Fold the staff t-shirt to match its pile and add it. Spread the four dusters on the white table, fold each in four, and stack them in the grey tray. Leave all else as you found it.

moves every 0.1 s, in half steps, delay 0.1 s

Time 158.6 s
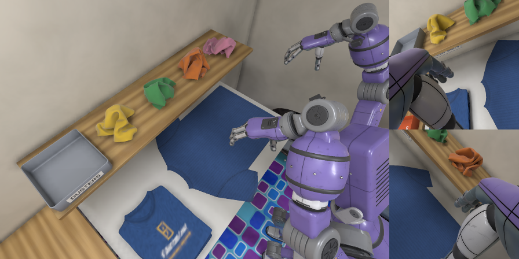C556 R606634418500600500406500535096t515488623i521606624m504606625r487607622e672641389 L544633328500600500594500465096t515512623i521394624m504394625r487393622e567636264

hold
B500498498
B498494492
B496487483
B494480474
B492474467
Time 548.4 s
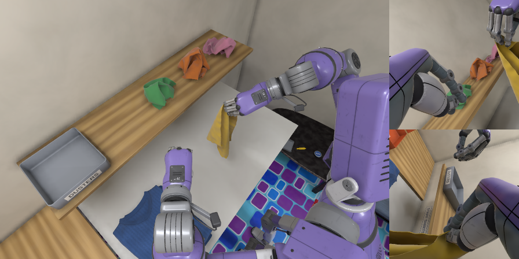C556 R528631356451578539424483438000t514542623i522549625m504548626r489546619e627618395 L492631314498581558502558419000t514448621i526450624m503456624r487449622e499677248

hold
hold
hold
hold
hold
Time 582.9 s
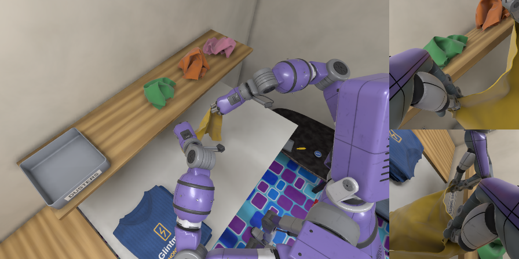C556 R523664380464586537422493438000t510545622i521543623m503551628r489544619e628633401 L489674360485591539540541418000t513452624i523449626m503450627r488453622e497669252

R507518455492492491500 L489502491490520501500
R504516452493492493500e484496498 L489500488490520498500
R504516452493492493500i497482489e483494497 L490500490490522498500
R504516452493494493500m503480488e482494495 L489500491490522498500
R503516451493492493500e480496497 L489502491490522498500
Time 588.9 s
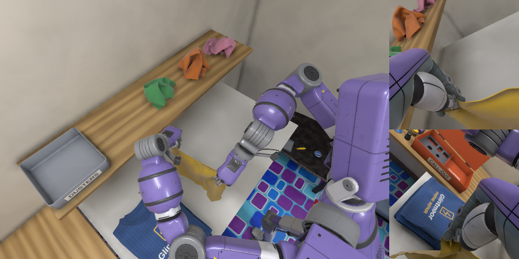C556 R526676314486599511438500422000t507548621i520539621m502554629r489545620e593626386 L481676349503600508465509407000t511451623i522450626m502448628r488453622e495658261

R506500494 L499500501
R506500494
R504500493
R506500492r500498499
R506500492
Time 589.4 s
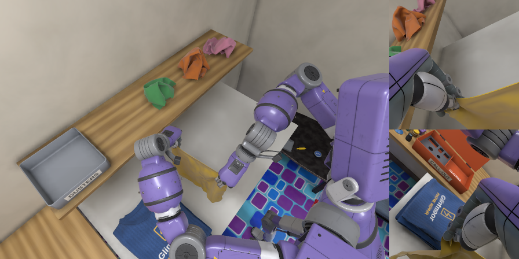C556 R527676312486598511438500422000t507548621i520539621m502554629r489545620e593625386 L481676349503600508465509407000t511451623i522450626m502448628r488453622e495658261

R507500493 L499500501
R499500501 L500500500
hold
hold
hold
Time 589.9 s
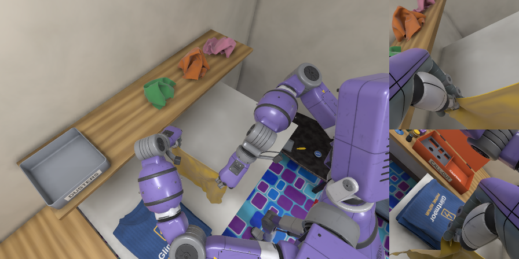C556 R528676312486599511438500422000t507548621i520539621m502554629r488546620e593625386 L481676349503600508465509407000t511451623i523450626m502448628r488453622e495658261

hold
hold
hold
hold
hold
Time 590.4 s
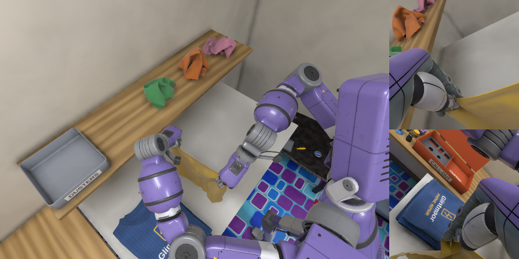C556 R528676312486599511438500422000t507548621i520539621m502554629r488546620e593625386 L481676349503600508465509407000t511451623i523450626m502448628r488453622e495658261

hold
hold
hold
hold
hold
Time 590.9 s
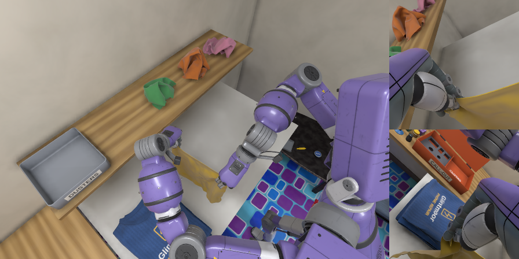C556 R528676312486599511438500422000t507548621i520539621m502554629r488546620e593625386 L481676349503600508465509407000t511451623i523450626m502448628r488453622e495658261

hold
hold
hold
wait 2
R499502496496500496500 L497502497
R493506493492500488500 L496506493
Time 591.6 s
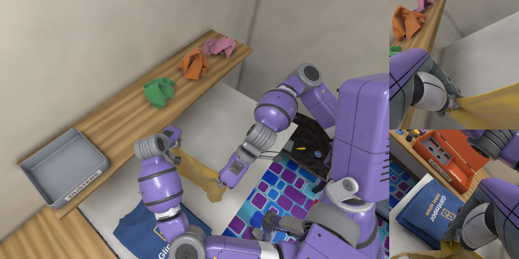C556 R528676312486599511438500422000t507548621i520539621m502554629r488546620e593625386 L481676349503600508465509407000t511451623i523450626m502448628r488453622e495658261

R486510488486500483500 L493510487500498500500
R482512484484500480500 L492514483500496500500
R482514481482502478500 L491516481
R483514483484502477500 L492514483499498499500
R483516485481500477500 L492514483500496500500
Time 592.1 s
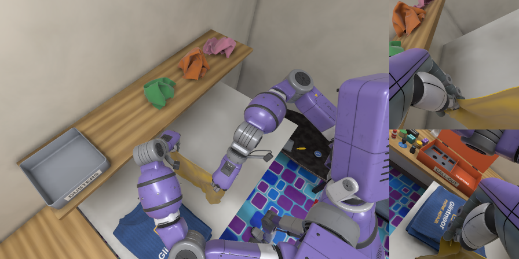C556 R525679308501600499437500422000t507548621i520539621m502554629r488545620e587632384 L480679345503600508467509406000t511451623i523450626m502448628r488453622e495660257

R483518485479500475500 L490516484500496500500
R485518487479500475500 L490518484500496500500
R486518486481500477500e476534484 L492516486
R489516488485500481500 L493514487500498500500
R492512491488500484500 L495510491500498500500
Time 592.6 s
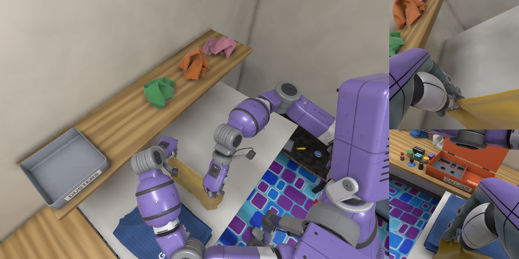C556 R522683304522596482437500422000t507548620i520539621m502554629r488545620e581642380 L477683341503600508470509405000t512451623i523450626m502448628r488453622e495662253

hold
R499502499
hold
hold
hold
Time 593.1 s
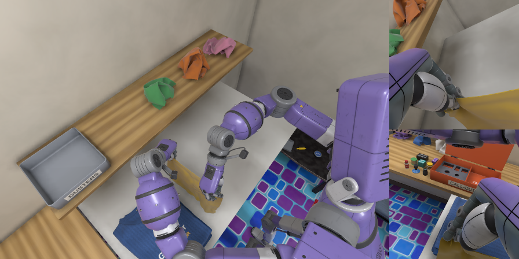C556 R521684302529593477437500422000t507548620i520539621m502554629r488545620e579645379 L477684340503600508471509405000t512451623i523450626m502448628r488453622e495663252

hold
hold
hold
hold
hold
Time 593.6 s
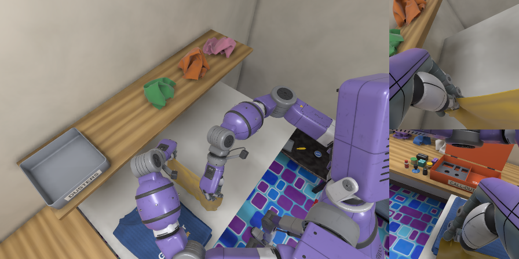C556 R521684302529593477437500422000t507548620i520539621m502554629r488545620e579645379 L477684340503600508471509405000t512451623i523450626m502448628r488453622e495663252

hold
hold
hold
hold
hold
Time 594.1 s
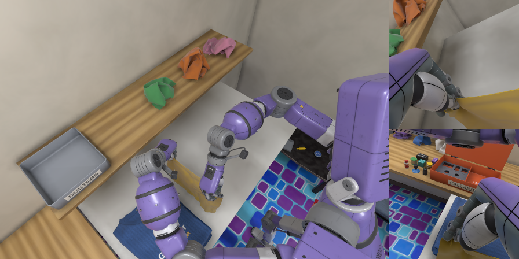C556 R521684302529593477437500422000t507548620i520539621m502554629r488545620e579645379 L477684340503600508471509405000t512451623i523450626m502448628r488453622e495663252

R503506503 L503506503
R506512506 L506512506
R510518510 L508518509
R511520512 L511520512
R512522516 L514522514
R514522517 L514522517
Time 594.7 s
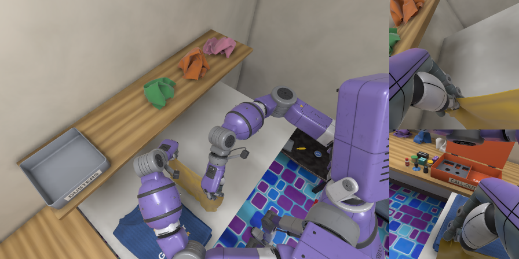C556 R522688304529593476437500422000t507548620i520539621m502554629r488545620e580647381 L478688342503600508471509405000t512451623i523450626m502448628r488453622e496664252

R515520519 L514520517
R517520517 L515520519
R518518519 L516518520
R519516520 L518516522
R519516523e521504516 L519516523
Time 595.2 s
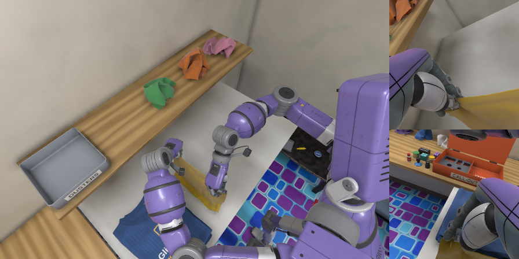C556 R526693309529593477437500422000t507548620i520539621m502554629r488545620e585651385 L482693346503600508471509405000t512451623i523450626m502448628r488453622e496667254

R519520523e522504518 L521518525
R521520525 L521520525
R523520525500500497500 L522522523
R523520527 L522520526
R523522527 L523522527e502504517
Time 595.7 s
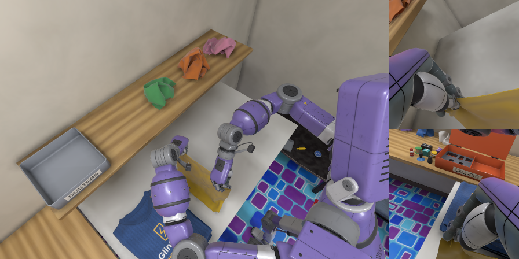C556 R532697315529593476437500422000t507548620i520539621m502554629r488545620e591653390 L488698352503600508471509405000t512451623i523450626m502448628r488453622e497670258

R523526527 L523524527
R523526527 L523524527
R525528526 L522528526
R523528525 L522528526
R522530526 L522532526
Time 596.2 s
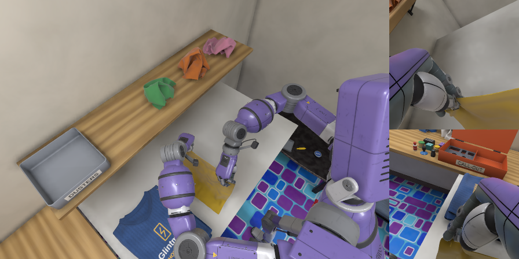C556 R538704322530593477437500422000t507548620i520539621m502554629r488545620e599657394 L493704359503600508471509405000t512451623i523450626m502448628r488453622e498672263

R522530526e528510512 L522532526
R519526520 L518526522
R514520514 L512518516
R507512507 L507512507
hold
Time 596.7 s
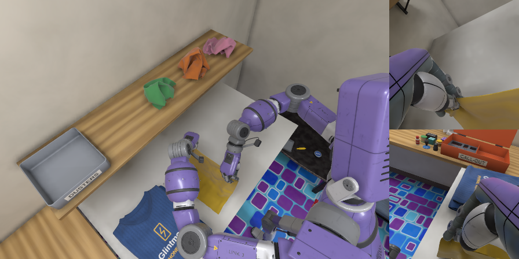C556 R543711327530593477437500422000t507548620i520539621m502554629r488545620e605660396 L499711365503600508471509405000t512451623i523450626m502448628r488453622e500675267

hold
hold
hold
L499500501
hold
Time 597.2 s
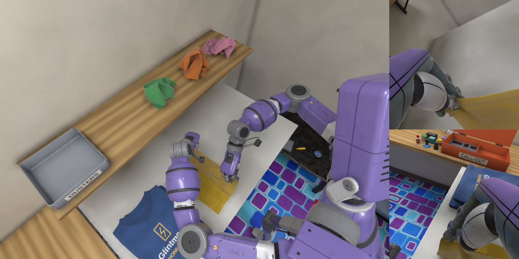C556 R543711328530593477437500422000t507548620i520539621m502554629r488545620e605660397 L499711365503600508471509405000t512451623i523450626m502448628r488453622e500676267

hold
R507508504 L506506506
R514516512 L512514513
R519526520501500501500 L521526522
R523532525 L523532527
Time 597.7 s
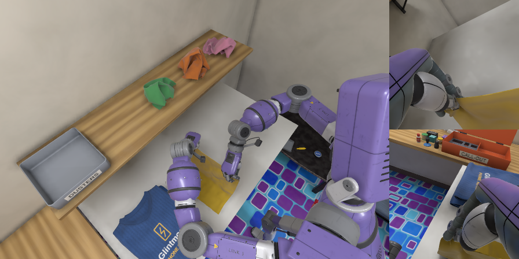C556 R545713329530593477437500422000t507548620i520539621m502554629r488545620e607661397 L500713367503600508471509405000t512451623i523450626m502448628r488453622e501676268

R526536528501500501500 L526536528
R528538529500500503500 L528536529500498500500
R526536528500500503500 L526536528
R528538529501500501500e535510508 L528538529
R526538528e531506506 L525538529
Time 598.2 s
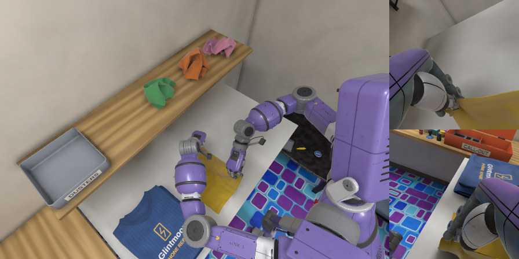C556 R551723337527594477437499422000t507548620i520539621m502554629r488545620e616666399 L507723374503600508472509404000t512451623i523450626m502448628r488453622e504681274

R526538528503500503500 L526538528
R526540528503500503500 L528538529499500501500
R528540529503500503500 L528540529
R528540529504500504500 L526542530499500501500
R528542529504500504500 L528544529
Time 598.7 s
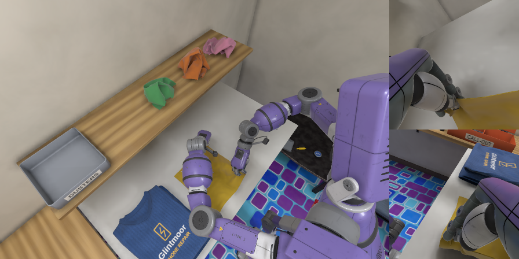C556 R558733344525595479437500422000t507548620i520539621m502554629r488545620e624669400 L514733382502600507472508404000t512451623i523450626m502448628r488453622e509685282

R529540528504500504500 L528542529499500501500
R528538526503500503500 L525538529e522506532
R525538526504500504500 L525538526497500500500
R523536525504500504500 L521536525
R521532522504500504500 L521534522499500501500
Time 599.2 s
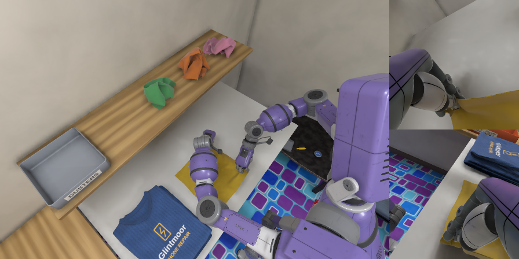C556 R565743351521596483437500422000t507548620i520539621m502554629r488545620e633672400 L521743389502600505471506404000t512451623i523450626m502448628r488453622e515688290

R519528520504500504500 L519530520497500503500
R518526519504500504500 L518526519
R517524517504500504500 L515524519496500501500
R515522516504500504500e514498500 L514522517
R515522513504500504500 L515520516497500503500
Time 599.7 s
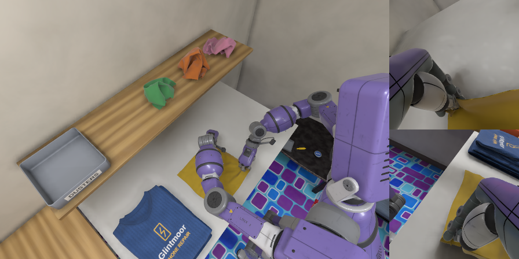C556 R569750356517598486437500422000t507548620i520539621m502554629r488545620e639674400 L525751394501600502471502404000t511451623i523450626m502448628r488453622e522689297

R512518513504500504500 L514520514
R514516512504500504500 L512518513496500501500
R510512510 L507514510
R506508506501500504500 L504508507
Le500492506
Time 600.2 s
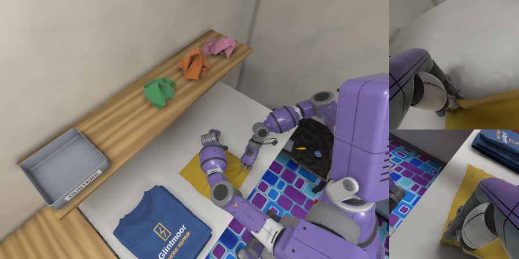C556 R572754359514598489437500422000t507548620i520539621m502554629r488545620e642674400 L528755397500600500471500404000t511451623i523450626m502448628r488453622e528689303

R500502500
hold
hold
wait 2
R500494500 L500494500
R500486500 L500486500
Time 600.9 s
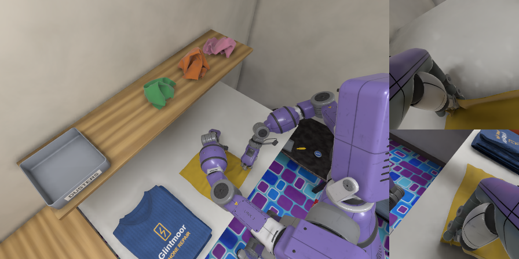C556 R572755359513599489437499422000t507548620i520539621m502554629r488545620e643674400 L528755397500600500471500404000t511451623i523450626m502448628r488453622e528688304

R499478499 L497478497
R497472494 L496472496
R492470491501500499500 L494468494
R490470490 L492468491e475482488
R489470488 L490470490
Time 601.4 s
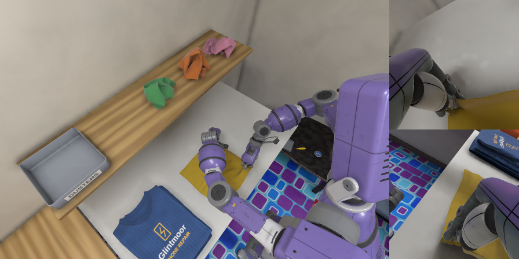C556 R572749358513599489437500422000t507548620i520539621m502554629r488545620e643672400 L528750396500600500471500404000t511451623i523450626m502448628r488453622e525687302

R489470488499500499500 L489470488
R488468484 L488468484
R485468481 L482468481
R481468477 L479468478
R477470473e472488505 L477470473
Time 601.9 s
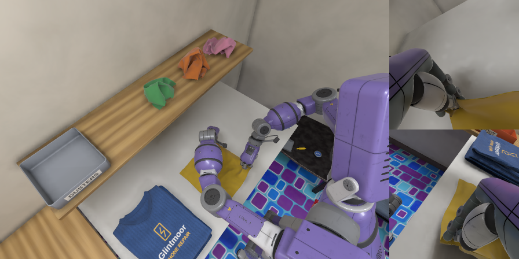C556 R568741355514598489437500422000t507548620i520539621m502554629r488545620e641669401 L524742393500600500471500404000t511451623i523450626m502448628r488453622e518683297

R471472470 L473472468
R471476467 L473476468
R471480467 L470478468
R471484467 L470484465
R468486464 L468486464
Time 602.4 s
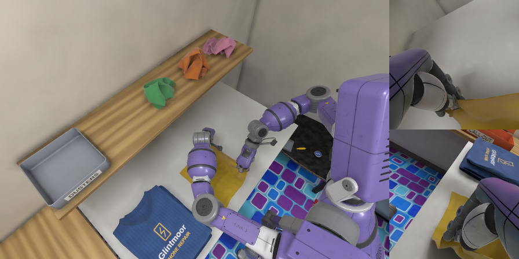C556 R562734347514598489437501422000t507548620i520539621m502554629r488545620e633668402 L517735385500600500471500404000t511451623i523450626m502448628r488453622e511681289

R467488462 L467488462
R466492461 L466492461e480490464
R464496462 L467496462
R466502461e451500489 L464500462
R466506461 L466506461
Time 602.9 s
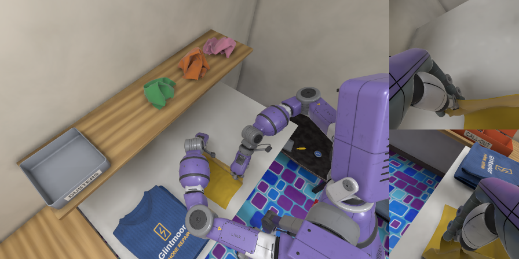C556 R553732337514598489437501422000t507548620i520539621m502554629r488545620e621668400 L509732375500600500471500404000t511451623i523450626m502448628r488453622e505680280

R467508462 L467508462
R467510462 L467512462
R468512464 L468514464
R471516467 L470516465
R473522468 L471520467
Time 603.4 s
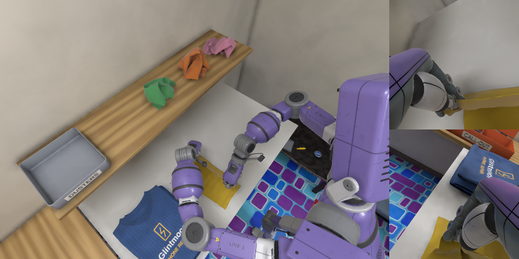C556 R544734328514598489437501422000t507548620i520539621m502554629r488544620e609671396 L500734366500600500471500404000t511451623i523450626m502448628r488453622e503681271

R473526468 L473526468
R474528472 L475528474
R479532475e471514481 L478530477
R486532483 L483530483
R488530487 L486530486
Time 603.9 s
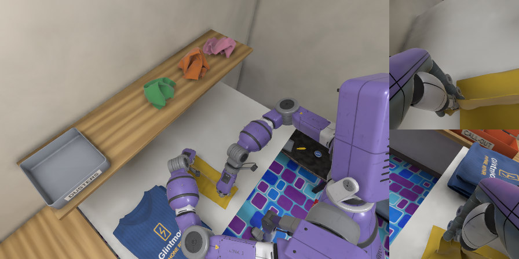C556 R538741320515598489437501422000t507548620i520539621m502554629r488544619e600675390 L494741358500600500471500404000t511451623i523450626m502448628r488453622e503683265

R490528490 L492530488
R490530490 L492532488
R493532493 L493532493
R494530494 L494530494
R499526496 L497526497
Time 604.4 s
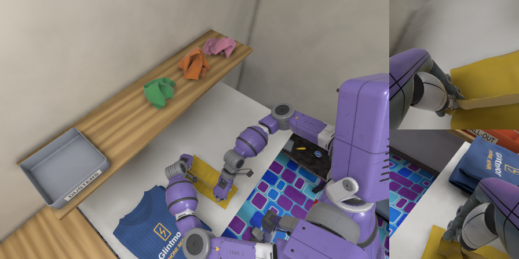C556 R535749317514598489437500422000t507548620i520539621m502554629r488544619e597680387 L491749355500600500471500404000t511451623i523450626m502448628r488453622e504687264

R499518499 L499516499e500500503
L500510500
hold
L500500500
hold
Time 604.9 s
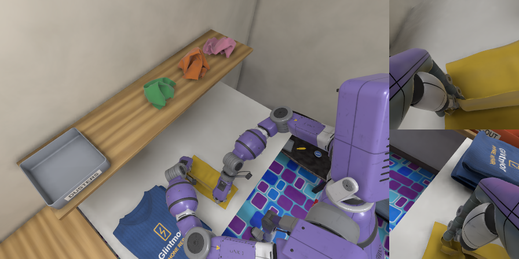C556 R534753317514598489437500422000t507548620i520539621m502554629r488544619e596682385 L491753355500600500471500404000t511451623i523450626m502448628r488453622e505688265

hold
R499502499 L499500499
R497504497 L496502496
R496504496 L493506493
R494506494 L492508491
R493506493 L492508491500498500500
R493506493 L493506490
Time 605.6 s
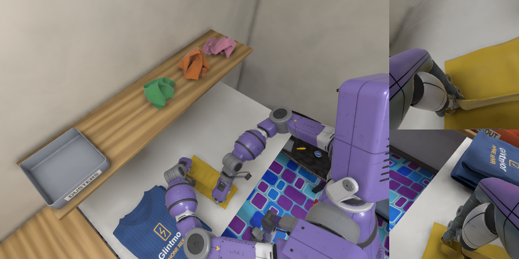C556 R534753316514598489437500422000t507548620i520539621m502554629r488544619e596683385 L489754353500600500471500404000t511451623i523450626m502448628r488453622e505688264

R496504496 L495506491
R497504497 L494504494
hold
hold
hold
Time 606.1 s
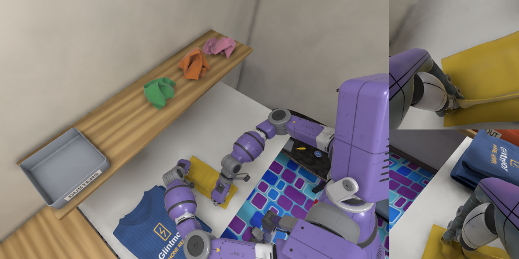C556 R533755315514598489437500422000t507548620i520539621m502554629r488544619e595684383 L488755352500600500472500404000t511451623i523450626m502448628r488453622e505689263

R500498500t513527483i498489493m503482489r500501500 Lt509465479i496524487m503516490r500498500
R499496499t510508496i501505501m502497496r499510502 L500498500t506488493i498505497m502502495r499489501
Rt508484503i502524505m502510497r499521503 L499496499t504516501i500486500m501485500r499479500
R499496499t506474505i501530505m501514499r499524502 L499496499t504525501i499484499m501484498r500479500
R500496500t509469505i500529504m501515497r500520500 L499496499t505530501i499479499m501485497
R499496499i499518500m500509498r500510499 L500496500t502519500i499486500m501492498r501494499
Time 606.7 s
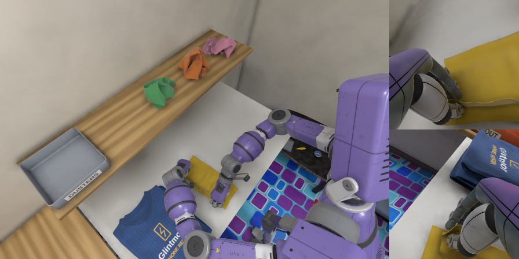C556 R532754315514598489437500422018t513532624i522562626m504566627r487566622e594683383 L488754351500600500472500404017t515467624i521437625m503433626r487432622e505688263

R499496499t502494500i500506499m500503498r500503500 L499494499t500506500i500494500
R499494499t500501500i500501500m500499500 L499494499i500500501m500500501
R499490499t499503500 L499492499
R499490499 L499490499m500501500
R499486496 L497486497
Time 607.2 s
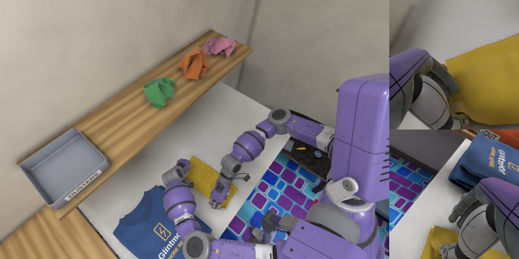C556 R532752314514598489437500422035t515522624i521571625m504571625r487572622e594683384 L488752351500600500472500404035t515478624i521429626m504428626r488428621e504688262

R499482496 L497482494
R496474493e491480503 L496474493
R494470494 L493468493
R493468493 L494466494
R493470493 L494470494
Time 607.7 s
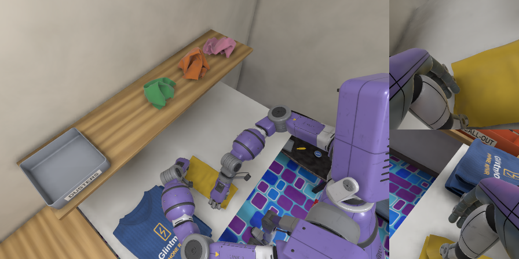C556 R531746313514598489437500422034t515522624i521571625m504571625r487572622e593679384 L486746350500600500472500404034t515478624i521429626m504429625r488428621e503685260

R496478496 L496480496
hold
hold
R500500500
R501500501t500498500i500502500m500502500r500501500 L500498500t500501500i500498500m500498500r500498500
R504496510500506500500 L500496494500498500500
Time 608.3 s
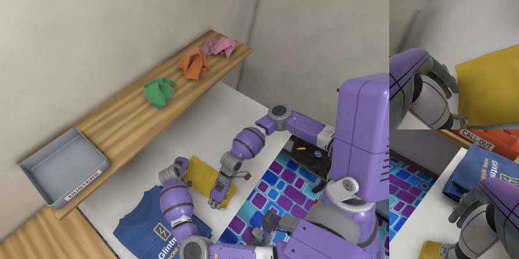C556 R530742312514598489437500422034t515522624i521571625m504571625r487572622e592677384 L486743349500600500472500404034t515478624i521429626m504429625r488428621e502683259

R509492524501514501500i500501500 L500494489500494500500
R515488539501522501500r500501500 L499492482499488499500
R519488551501528501500 L501488477500484497500
R520488556501532501500 L503488475500482497500
R520488553501532501500 L505490473500482497500
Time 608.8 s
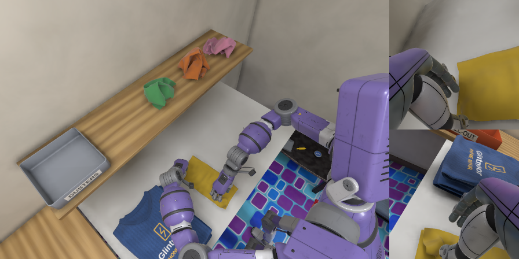C556 R534740321511599488425500434037t515520624i521573625m504573625r487573622e599675390 L486740345501600500481500402037t515479624i521427626m504427625r488427621e501682254

R516490548500532500500e547490527 L506494475500482497500
R513494548500532500500e545492521 L506496478500484497500e497488467
R510496546501532501500 L509496480499484499500
R507496545503532500500 L512494480499482499500
R506498538503532500500 L515500481500482497500
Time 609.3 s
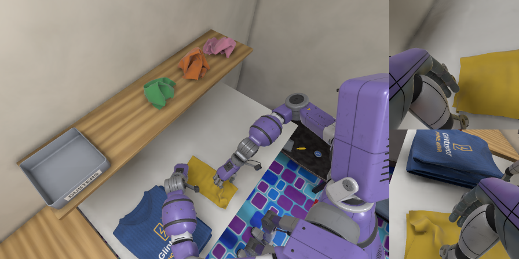C556 R537738333506599486409500458037t515520624i521573625m504573625r487574622e612673396 L488739339503600500496500400037t515479624i521427626m504427625r488427621e500680245

R500498538501532501500 L515500481500482497500
R496500534501532501500 L517498483500482497500
R492500530503532500500 L520500484500480497500
R491504528503532500500 L523504484502478496500
R487506529503532500500 L526506484502476496500
